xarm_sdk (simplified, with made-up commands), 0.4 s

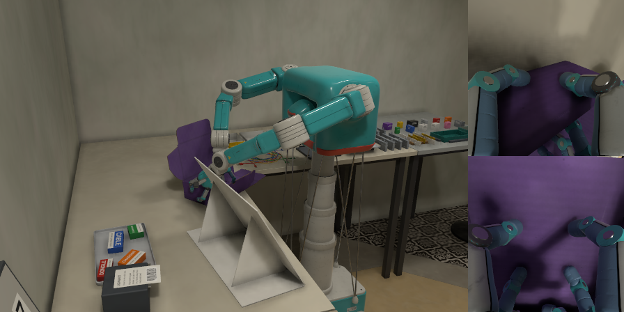R 468 0 835, 1 -1 -100, 10 99 -1, 64, tips 0 -40 123, 38 0 123, 0 38 123, -41 0 123. L 573 60 859, 35 -52 -78, 91 -1 41, 55, tips 0 28 122, 30 0 121, 0 -41 122, -26 0 121. Base. Camera 888 1508 1538, -28 -90 -34, -95 31 -1
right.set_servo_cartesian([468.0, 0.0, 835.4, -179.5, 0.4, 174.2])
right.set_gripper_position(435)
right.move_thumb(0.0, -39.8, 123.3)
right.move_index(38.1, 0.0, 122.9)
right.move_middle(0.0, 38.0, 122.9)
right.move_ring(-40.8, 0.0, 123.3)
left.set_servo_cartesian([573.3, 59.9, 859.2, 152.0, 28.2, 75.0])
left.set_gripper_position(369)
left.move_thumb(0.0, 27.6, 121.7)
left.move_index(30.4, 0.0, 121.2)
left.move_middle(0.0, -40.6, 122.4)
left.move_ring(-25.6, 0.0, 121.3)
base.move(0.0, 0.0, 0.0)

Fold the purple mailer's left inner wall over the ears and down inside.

right.set_servo_cartesian([462.8, -0.3, 821.2, -178.5, -0.5, 174.9])
right.set_gripper_position(488)
right.move_thumb(0.0, -39.3, 123.5)
right.move_index(42.2, 0.0, 123.9)
right.move_middle(0.0, 46.0, 124.9)
right.move_ring(-41.5, 0.0, 124.3)
left.set_servo_cartesian([580.9, 55.9, 865.1, 149.5, 31.2, 75.0])
left.set_gripper_position(398)
left.move_thumb(0.0, 30.7, 121.7)
left.move_index(32.7, 0.0, 121.4)
left.move_middle(0.0, -43.4, 122.6)
left.move_ring(-27.8, 0.0, 121.4)
base.move(-0.1, 0.0, 0.0)
